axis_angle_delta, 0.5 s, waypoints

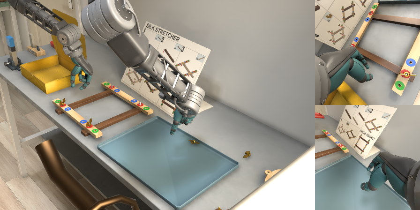R 164 -413 879, -19 27 -94, 82 57 -1, 30, tips 15 16 124, 15 78 126, 7 43 74, -10 40 66. L -8 79 862, -40 14 -90, -85 31 43, 10, tips 15 -29 124, 16 -64 125, 6 -43 74, -10 -40 66. Base. Camera -451 -1297 1599, 45 74 -51, 85 -52 0

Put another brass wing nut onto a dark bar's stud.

right position: 10.6 -10.6 0.1; rotation: -0.82 -0.57 -0.05 41.8; gripper: 3.0; thumb: 0.0 0.0 0.0; index: 0.0 0.0 0.0; middle: 0.0 0.0 0.0; ring: 0.0 0.0 0.0
left position: 0.0 0.0 0.0; gripper: 1.0; thumb: 0.0 0.0 0.0; index: 0.0 0.0 0.0; middle: 0.0 0.0 0.0; ring: 0.1 0.0 0.0
